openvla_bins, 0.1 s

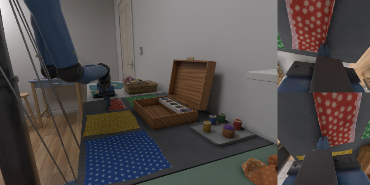R -195 81 999, 8 96 25, 95 -15 28, 2. L -247 45 1156, 9 97 25, -95 16 -27, 2. Base. Camera 332, -4 -97 -24

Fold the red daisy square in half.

127 129 128 128 128 129 0 127 129 128 128 128 129 0 128 128 128
